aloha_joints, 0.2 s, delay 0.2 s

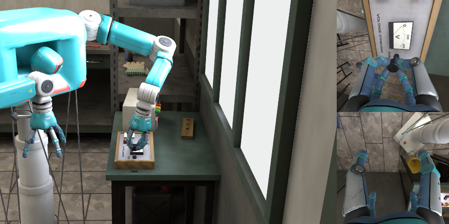R joints 59 46 -68 126 71 -93 -1, 321 -152 178, 0 0 -100, 0 100 0, 126, tips 0 -73 123, 72 0 123, 0 72 123, -72 0 123. L joints 58 51 -79 102 -97 69 149, 378 201 84, -17 -15 -97, 2 99 -15, 19, tips 0 16 122, 16 0 121, 0 -17 122, -16 0 121. Torso joints 615. Base. Camera 1472 -914 815, -60 72 -35, 76 65 3
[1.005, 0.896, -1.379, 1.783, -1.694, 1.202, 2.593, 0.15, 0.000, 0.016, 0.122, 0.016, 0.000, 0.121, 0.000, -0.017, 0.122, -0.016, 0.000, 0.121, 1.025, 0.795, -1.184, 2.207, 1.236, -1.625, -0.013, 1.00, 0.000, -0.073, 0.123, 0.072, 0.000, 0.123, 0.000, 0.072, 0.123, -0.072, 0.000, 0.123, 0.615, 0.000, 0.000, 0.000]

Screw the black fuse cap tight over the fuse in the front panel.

[1.016, 0.865, -1.404, 1.746, -1.695, 1.226, 2.404, 0.03, 0.000, -0.004, 0.110, -0.011, 0.000, 0.104, 0.000, 0.012, 0.103, 0.012, 0.000, 0.103, 1.025, 0.795, -1.184, 2.207, 1.236, -1.625, -0.013, 1.00, 0.000, -0.073, 0.123, 0.072, 0.000, 0.123, 0.000, 0.072, 0.123, -0.072, 0.000, 0.123, 0.615, 0.000, 0.000, 0.000]
